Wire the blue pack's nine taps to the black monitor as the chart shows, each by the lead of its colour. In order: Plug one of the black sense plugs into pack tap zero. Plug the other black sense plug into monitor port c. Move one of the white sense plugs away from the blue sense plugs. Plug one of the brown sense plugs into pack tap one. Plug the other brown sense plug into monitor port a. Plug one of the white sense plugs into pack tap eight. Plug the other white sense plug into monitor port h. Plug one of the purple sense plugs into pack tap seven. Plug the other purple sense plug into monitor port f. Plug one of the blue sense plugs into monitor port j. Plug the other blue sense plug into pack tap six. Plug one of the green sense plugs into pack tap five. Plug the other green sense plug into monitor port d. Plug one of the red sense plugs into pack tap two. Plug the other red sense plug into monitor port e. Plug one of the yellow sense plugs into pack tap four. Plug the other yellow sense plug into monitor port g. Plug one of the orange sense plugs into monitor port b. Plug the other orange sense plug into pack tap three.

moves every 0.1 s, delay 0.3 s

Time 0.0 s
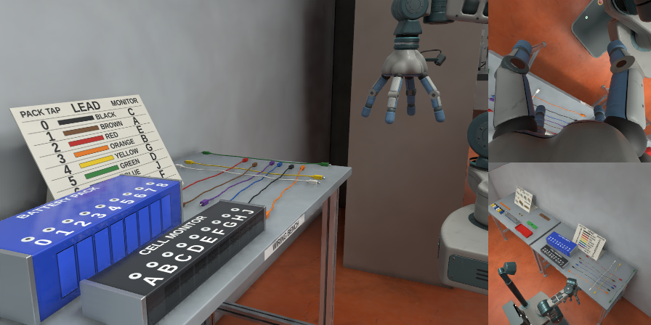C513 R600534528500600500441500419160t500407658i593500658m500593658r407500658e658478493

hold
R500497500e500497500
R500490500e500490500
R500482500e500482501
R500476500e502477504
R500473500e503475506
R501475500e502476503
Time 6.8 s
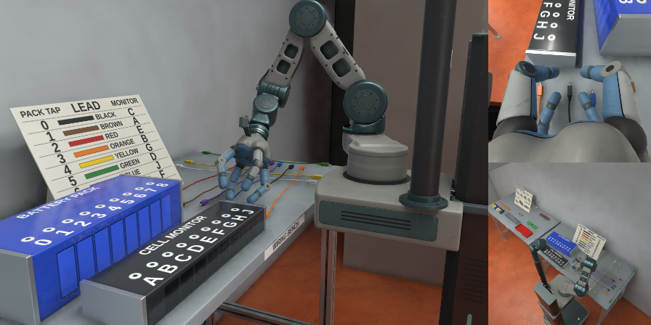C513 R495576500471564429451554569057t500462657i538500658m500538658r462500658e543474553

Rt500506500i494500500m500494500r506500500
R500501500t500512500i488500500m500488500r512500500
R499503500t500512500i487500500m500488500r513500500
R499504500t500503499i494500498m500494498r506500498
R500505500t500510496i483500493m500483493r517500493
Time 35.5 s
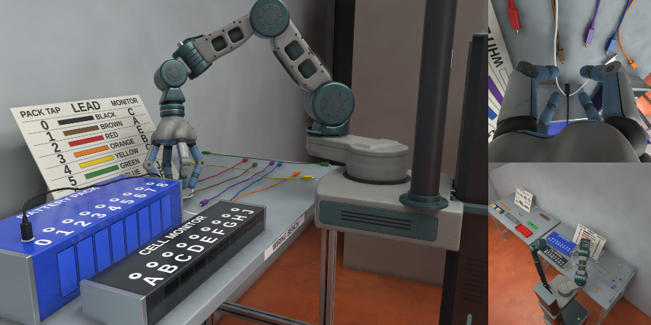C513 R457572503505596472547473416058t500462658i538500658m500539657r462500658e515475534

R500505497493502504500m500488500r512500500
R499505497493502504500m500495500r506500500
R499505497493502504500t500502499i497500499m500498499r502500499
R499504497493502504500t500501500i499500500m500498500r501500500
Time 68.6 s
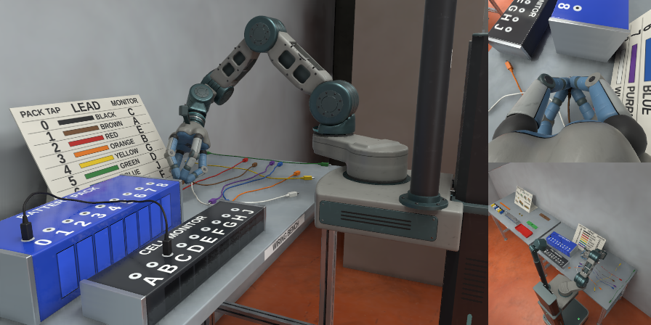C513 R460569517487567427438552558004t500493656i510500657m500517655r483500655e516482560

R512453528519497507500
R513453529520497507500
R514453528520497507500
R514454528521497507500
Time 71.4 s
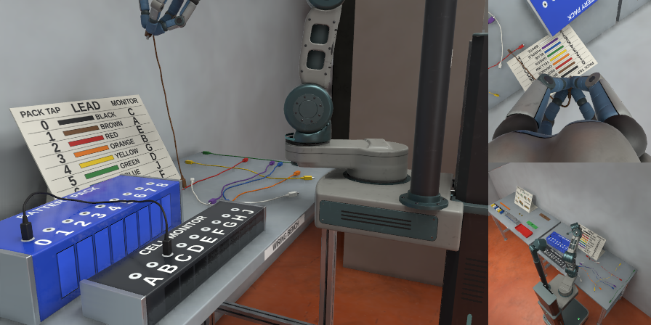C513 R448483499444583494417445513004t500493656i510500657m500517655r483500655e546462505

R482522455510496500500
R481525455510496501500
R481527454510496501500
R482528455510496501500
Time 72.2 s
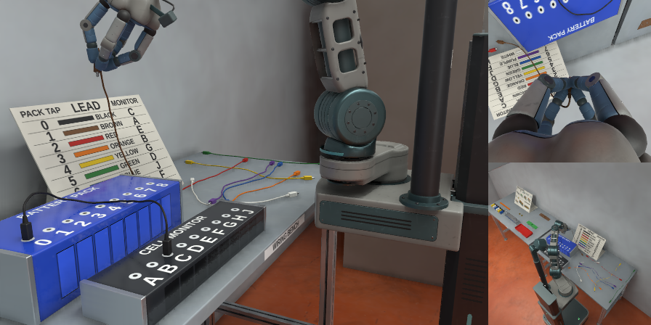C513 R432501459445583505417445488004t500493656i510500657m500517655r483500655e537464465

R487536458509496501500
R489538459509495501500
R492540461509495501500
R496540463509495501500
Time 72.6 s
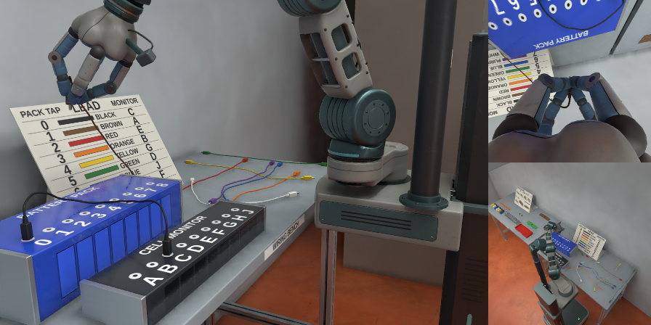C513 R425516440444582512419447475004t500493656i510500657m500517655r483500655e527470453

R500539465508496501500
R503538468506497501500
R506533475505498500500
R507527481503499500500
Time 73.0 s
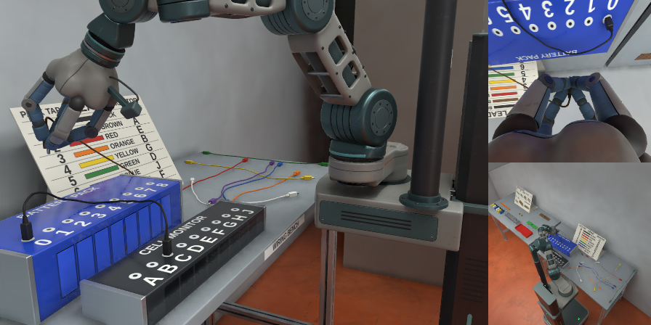C513 R421532424442579519421451463004t500493656i510500657m500517655r483500655e520479440

R506521486502499500500
R505516490
R503510494501500500500e502507493
R502506497e502506494
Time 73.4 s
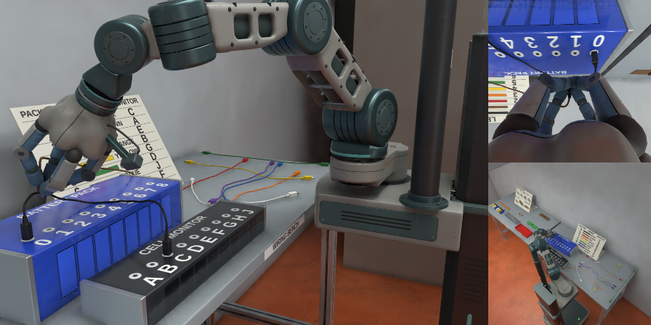C513 R423547413441577523422454457004t500493656i510500657m500517655r483500655e519487431

hold
hold
hold
hold
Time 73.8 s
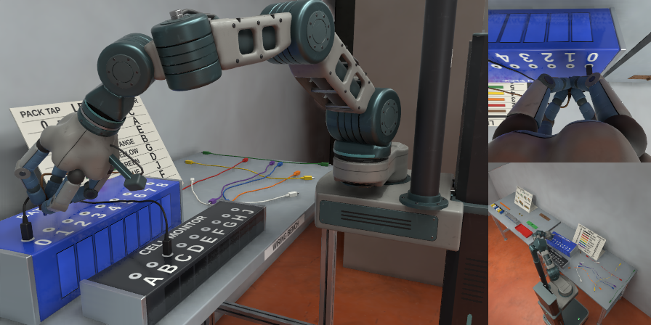C513 R424552409441577524423455456004t500493656i510500657m500517655r483500655e519490428

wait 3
R501501499
R502503499500500499500
R502505499499500498500
R502505500499500498500
R502504500499500498500
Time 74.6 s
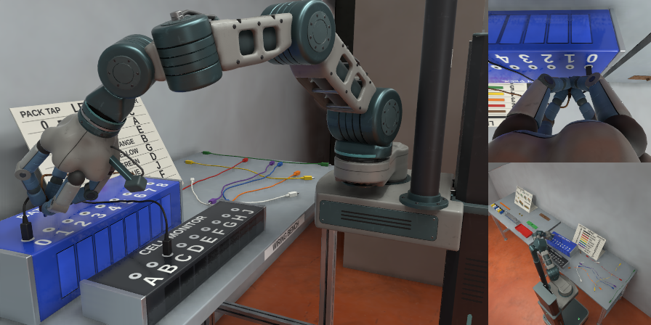C513 R424552409441577524422455456004t500493656i510500657m500517655r483500655e519490427

R501504499
R500505500
R500506501
R500505500
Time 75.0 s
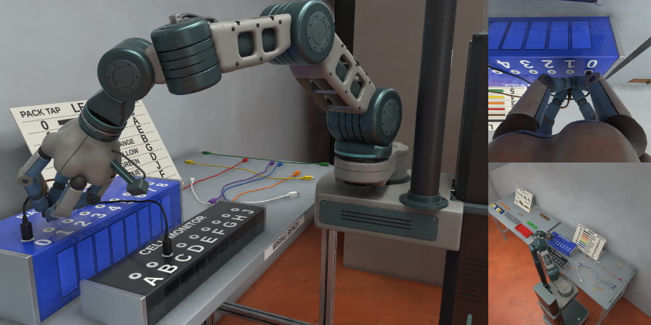C513 R425554409443579523421457456004t500493656i510500657m500517655r483500655e519491428

R500504500
R500503500
R501503501500500499500
R501502500
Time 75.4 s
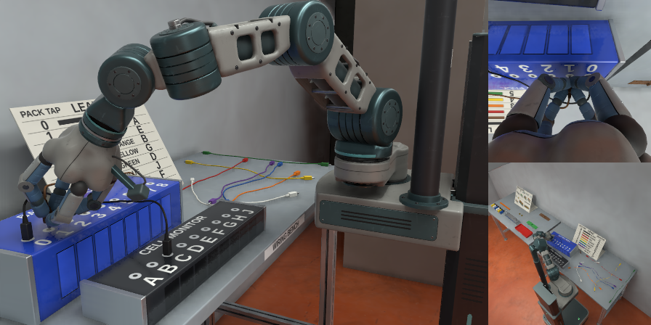C513 R425557409444579523421457456004t500493656i510500657m500517655r483500655e519491428

R500503500499500496500
R499503500497500493500
R499504501496500491500
R500505500495499488500
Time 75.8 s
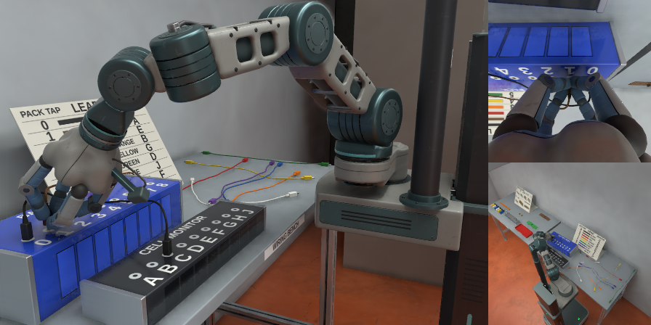C513 R425558409444580523421457457004t500493656i510500657m500517655r483500655e519491428

R500507500495499487500
R499508501495500487500
R500509500496500489500
hold
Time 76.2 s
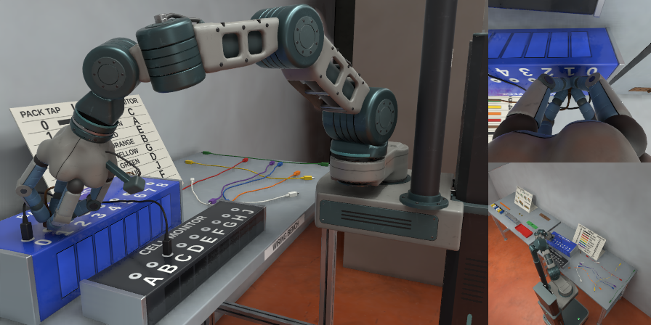C513 R425558409454587519416464459004t500493656i510500657m500517655r483500655e514492430

hold
hold
hold
hold
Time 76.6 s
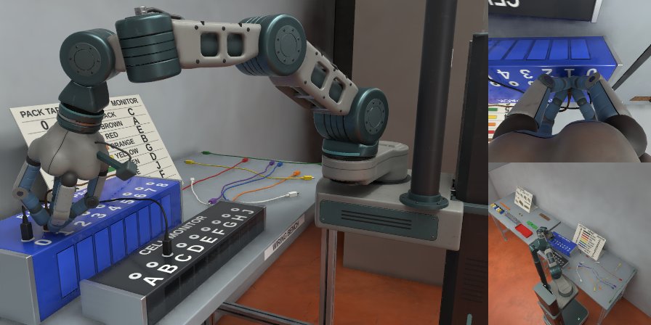C513 R425559409464592514413472460004t500493656i510500657m500517655r483500655e508495432

hold
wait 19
R499501500500500500500
hold
hold
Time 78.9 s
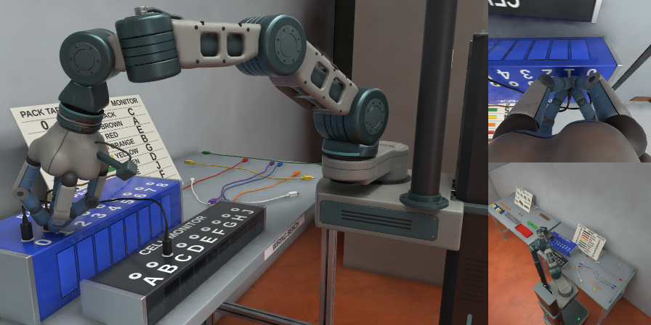C513 R426559409464592514413472460004t500493656i510500657m500517655r483500655e508495433

R500501500
R500500500500500500500
hold
hold
hold
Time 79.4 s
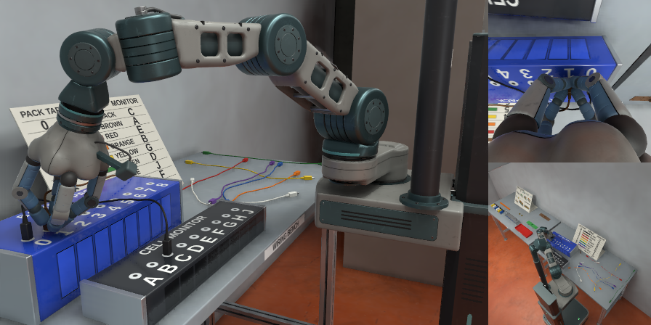C513 R425559409464592514413472460004t500493656i510500657m500517655r483500655e509495432

hold
R500502500500500499500t500518488i470500479m500475485r526500484
R500505500500500498500t500506494i484500488m500485492r516500492
R501507500500500497500t500492500i503500498m500499500r502500500
Rt500487501i511500500m500505502r496500502
Rt500487502i511500501m500505503r496500502
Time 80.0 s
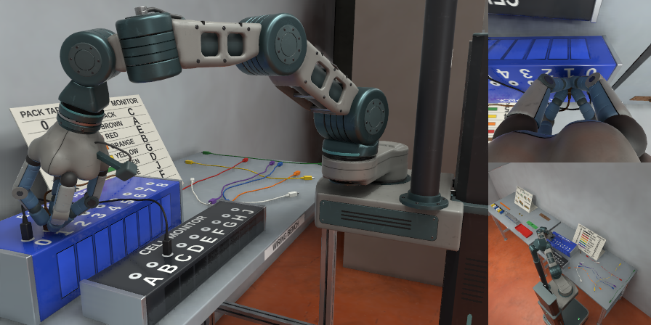C513 R425559409464592514413472460004t500493656i510500657m500517655r483500655e509495432

R499504501i510500502r497500502
Rt500490503i510500503m500503502r498500501
Rt500490504i511500504
R500503500t500489504i512500504r500500499
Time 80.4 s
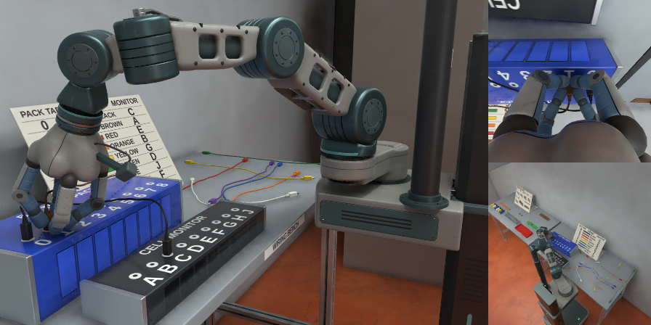C513 R426560409465593514412473460015t500486655i514500655m500520656r479500657e508496432

R500502500t500488505i513500505
R503499499t500486505i515500505m500504501r499500500
R508495497t500486504i515500504
R515489495t500487503i513500503m500504500
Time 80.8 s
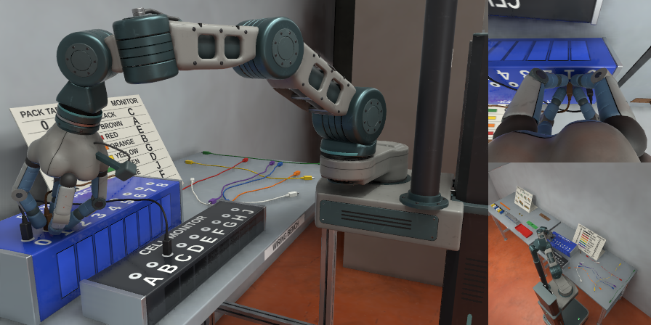C513 R425559409466593514412474460019t500483655i517500655m500522658r478500658e507496432

R521483493m500501500r499500500
R522475499499499500500t500492499i507500499m500509499r489500500
R518468507499496500500t500493498i507500498m500513499r485500500
R512462518500494499500t500495498i505500498r486500500
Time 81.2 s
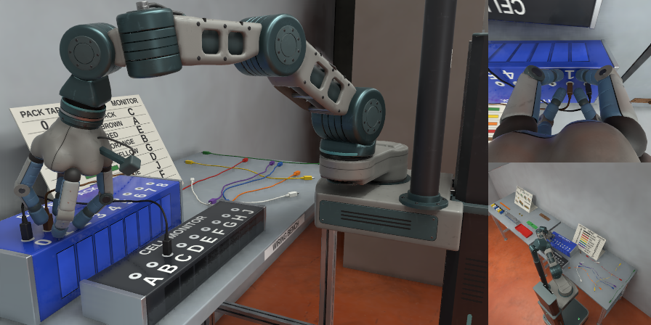C513 R428557407466593514412474460036t500470659i530500659m500525659r477500658e509494432

R507459528500491498500t500498499
R504462537501488498500
R504468546502486497500e513475532
R504477550503485496500e512479532
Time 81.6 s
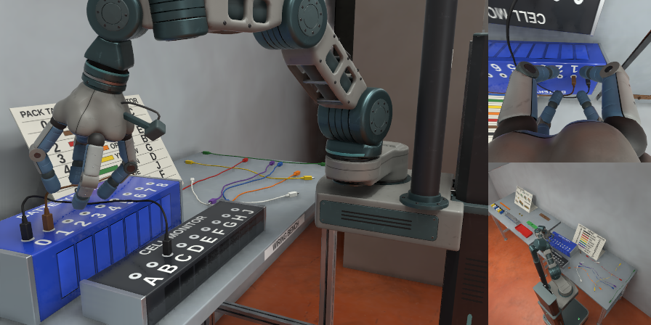C513 R436543410465593511414474455055t500461658i538500658m500535658r465500658e517483436

R504486552503485495500e511482533
R503493556503486495500
R504497557503487496500
R505499557503488496500
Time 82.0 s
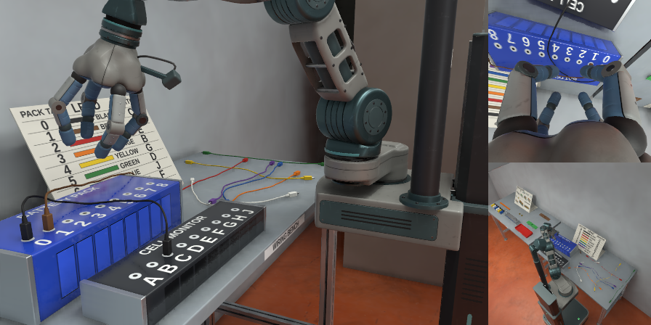C513 R438530427467594507424478438058t500461658i539500657m500538657r462500658e523472450

R505499557503488496500
R505500557502487496500
R505501557502487497500
R506501557502487497500
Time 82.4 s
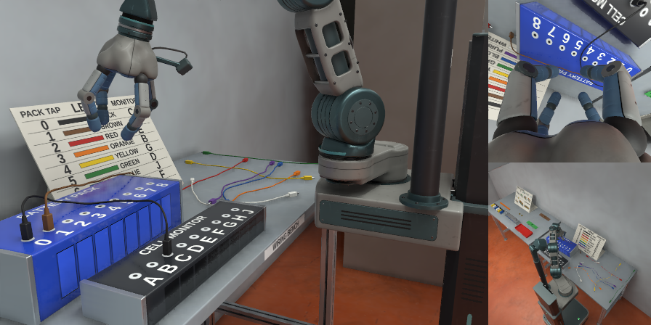C513 R440528451471596505437485423058t500461658i539500657m500538657r461500658e528466464

R506502556501487497500
R505507556500487497500
R505513554500486497500
R505522548499485497500
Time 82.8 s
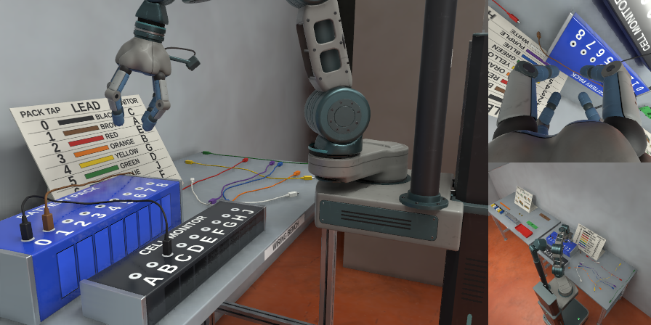C513 R443528476475597503453491412058t500461658i539500657m500538657r461500658e531463475

R505532542498485497500e487502520
R503541535498485498500
R503547528497485498500
R503550523497486497500
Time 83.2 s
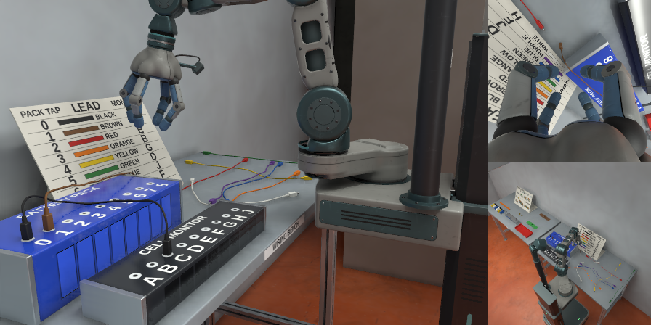C513 R445534498479598498473492404058t500461658i539500657m500538657r461500658e529463486

R502551518497487498500
R500548512497488499500
R499543506497491499500
R498536502498494499500
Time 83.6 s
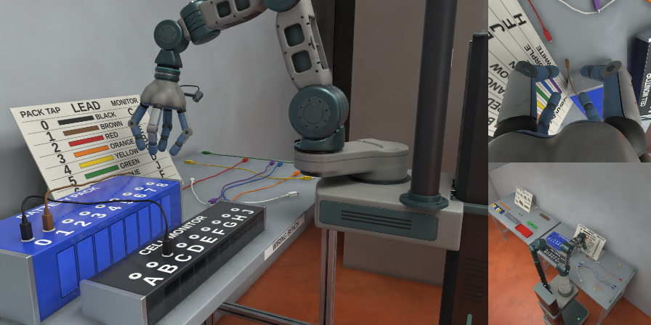C513 R447553511484598490494489401058t500461658i539500657m500538657r461500658e520465495

R497527500499496500500
R497518498
R498511498
R499506499
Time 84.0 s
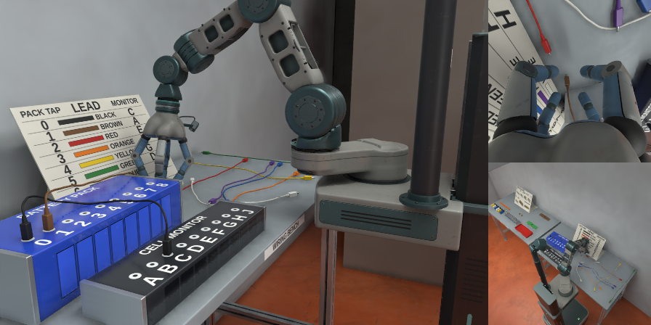C513 R446572514488598483508484402058t500461658i539500657m500538657r461500658e510469503

hold
hold
hold
R499501500499498501500t500511500i489500500m500490500r511500500
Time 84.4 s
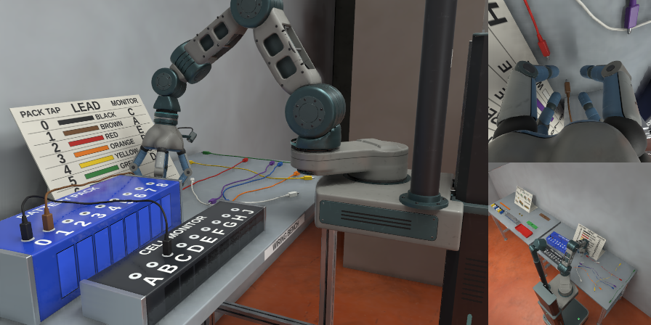C513 R445578513488598483510484402058t500461658i539500657m500538657r461500658e507471505

R498502500498497501500t500513500i488500500m500488500r513500500
R498503500498497501500t500512500i488500500m500488500r512500500
R498503500498497502500t500504498i494500498m500494498r506500498
R498503500498497502500t500510496i484500494m500485494r516500494
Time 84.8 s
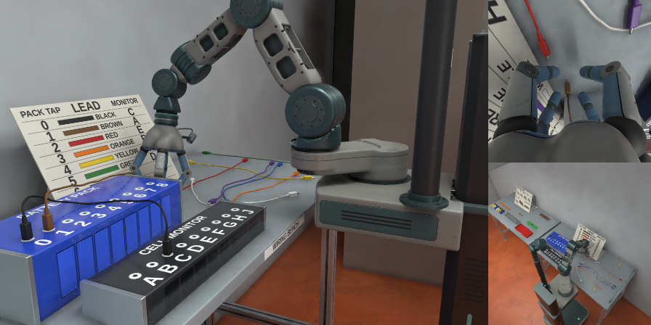C513 R445578513488598482512483402050t500466658i535500658m500535657r466500658e507472505

R498503501498497501500t500503499i496500499m500496499r505500499
R498504500498497501500t500508498i490500497m500490497r511500496
R497503500498497502500t500509496i488500494m500487494r513500493
R498503500498497502500t500496502i505500503m500505503r494500503
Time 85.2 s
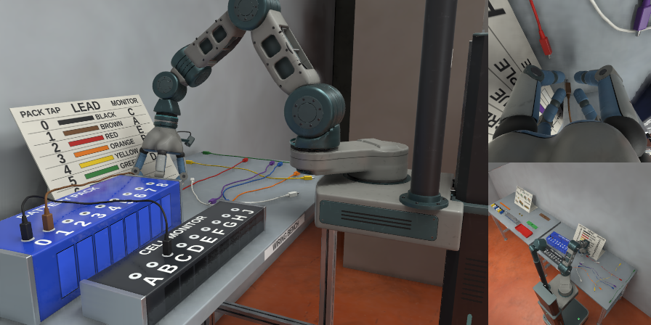C513 R444580513487597479517481403025t500478655i521500655m500521655r479500655e505472507

R498503500498497501500i509500504
R497504498r487500506
R496503496
R497503494
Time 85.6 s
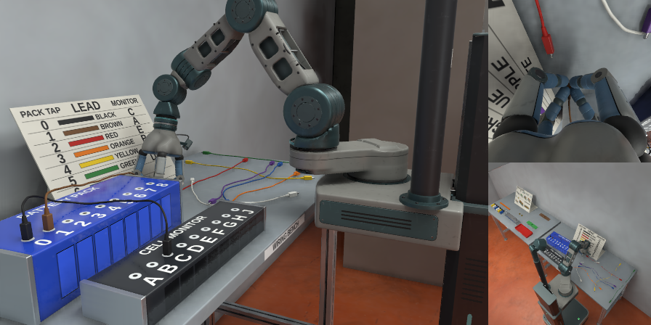C513 R443581513486596475521479405015t500481655i516500654m500516654r485500653e504474509

R497503494
R498502496
R498501498t500505500i496500500m500495500r505500500
R499501498
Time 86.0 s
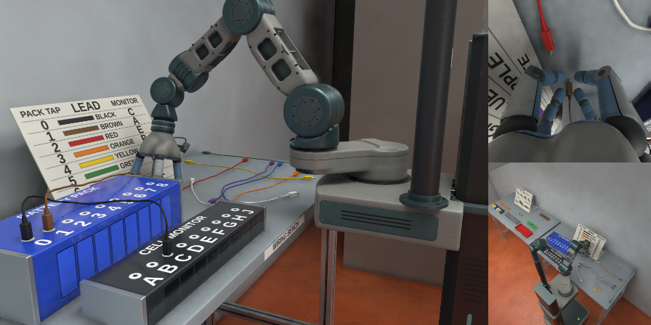C513 R442583511486596474522478405030t500475657i525500657m500524658r475500658e502475510

R499501498t500505500i495500500m500495500r505500500
Rt500505500i495500500m500495500r506500500
Rt500505500i495500500m500500499r501500500
R500500500t500505500i495500500m500500499r500500499
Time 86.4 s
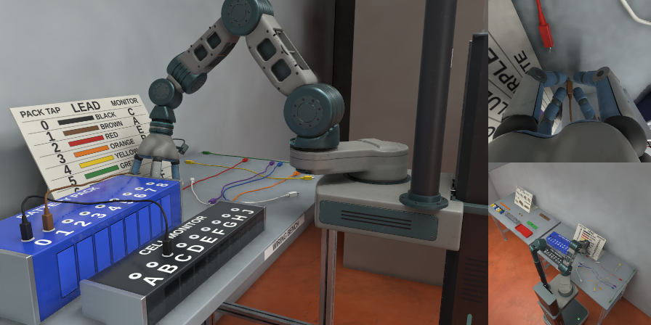C513 R441583510486596474522478405023t500479658i522500657m500521658r479500658e502475509

Rt500505500i495500500
Rt500505500i495500500
Rt500505500i495500500
Rt500505500i495500500
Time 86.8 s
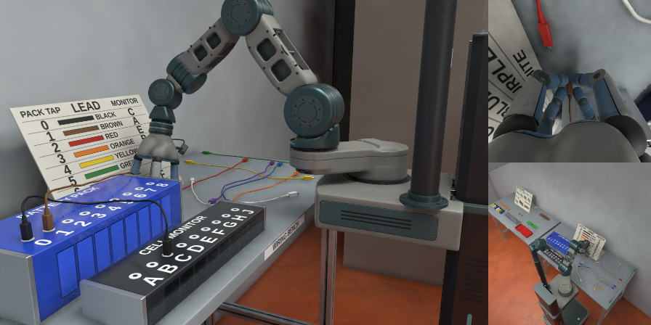C513 R441583510486596474522478405017t500485658i516500657m500521657r479500658e502475509

Ri495500500
Rt500500499i494500500
Rt500503498i497500498r502500499
R500500501t500510495i488500492m500489495r511500495
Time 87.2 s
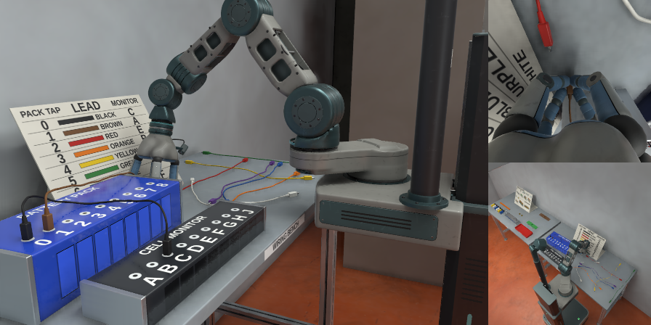C513 R441583510486596474522478405012t500489658i512500658m500521657r479500658e502475509

Rt500515492i481500487m500482491r519500491
Rt500516491i478500486m500479489r521500489
R500499500t500517490i476500485m500479488r522500488
R500497500i476500484m500478488
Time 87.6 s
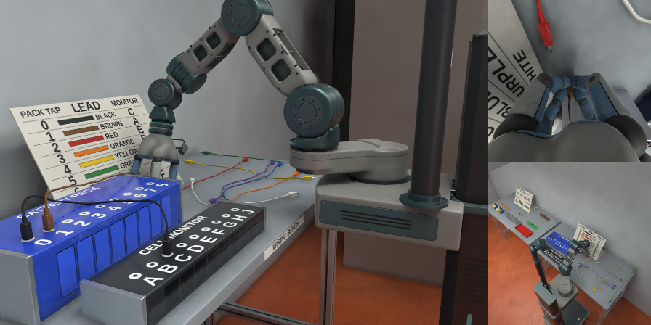C513 R441583510486596474522478405009t500491658i510500658m500519656r481500657e502475509

R500495500t500517490i476500484r522500488
R500491501t500517489i475500483m500478487r522500487
R500487501m500477487r523500486
R501484501t500518489i474500482m500477486r524500486
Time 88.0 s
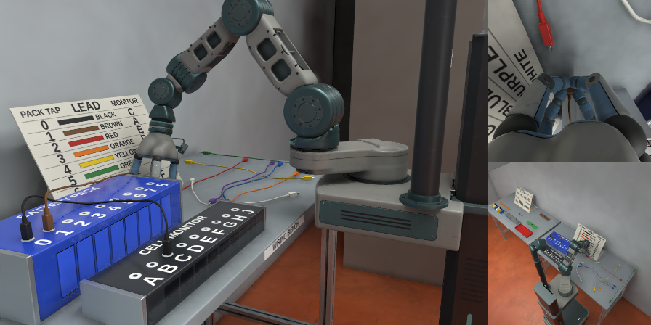C513 R441582510486596474522478405007t500492657i509500657m500518656r482500656e502475509

R500484501t500518489i473500482m500476486
R500490500i473500481m500476485r525500485e504499496
R500497500t500519488i472500480m500475484r525500484
R501500499500499500500r526500484
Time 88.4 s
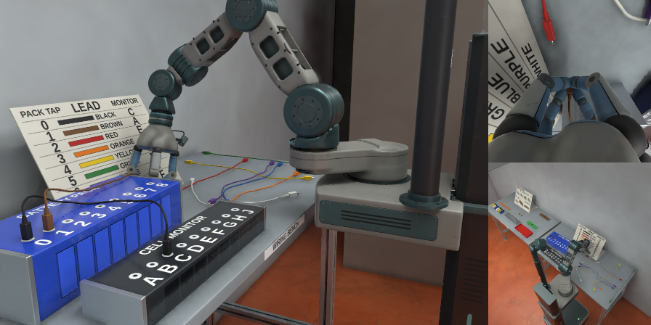C513 R441577510486596475522478405006t500492657i509500657m500517656r483500656e504473508

R500500500t500520487i471500479m500474484r526500483
Rm500474483r527500483
Ri470500478m500473483r528500482
hold
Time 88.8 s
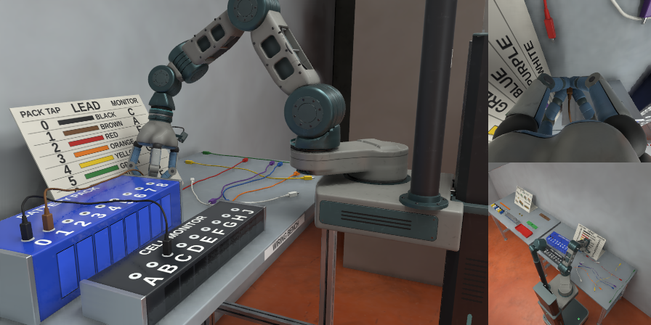C513 R441575510486596475523478405006t500492657i509500657m500517656r483500656e505473507

Rt500521486i469500477m500472482
Rr529500481
hold
R500498499
R500492497
R499483493499501501500
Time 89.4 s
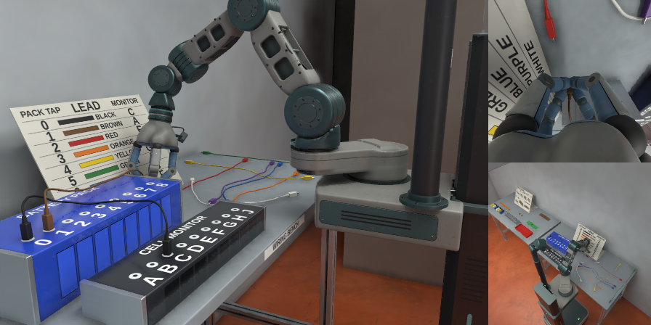C513 R441575510486596475523478405006t500492657i509500657m500517656r483500656e505473507

R499472487
R499463481499501501500
R497457476499502502500
R495457472499504503500
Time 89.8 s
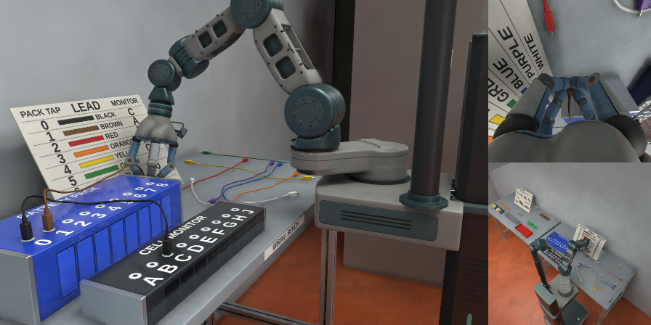C513 R440570508485595474522478405006t500492657i509500657m500517656r483500656e507472506

R492459467498505504500
R489461464498506505500
R488462463498506506500
R489461463497507506500
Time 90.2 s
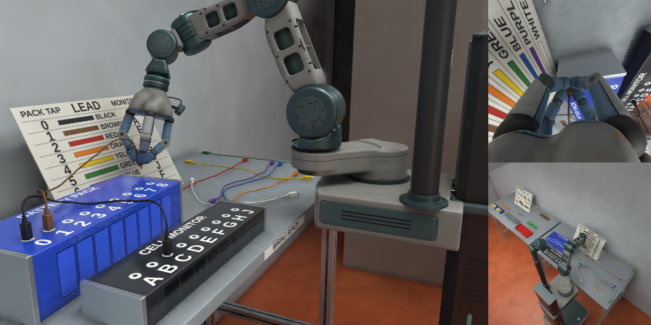C513 R439552497480594474519478404006t500492657i509500657m500517656r483500656e515467499

R491461463497507506500
R492462463497506505500
R493463460497506505500
R493465459496506506500
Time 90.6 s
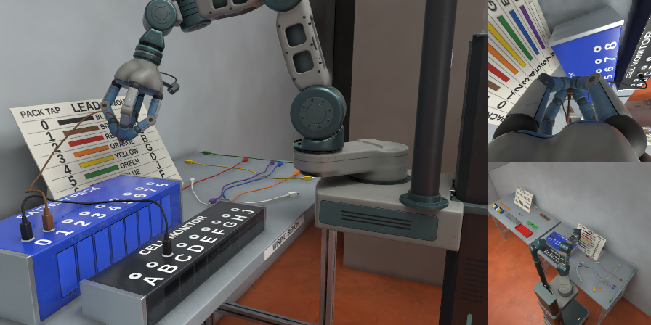C513 R434535481470592474511476404006t500492657i509500657m500517656r483500656e521464492

R493466457496506506500e508500482
R493468456496506506500e505500481
R493470455495506505500e504500483
R494470455495505506500
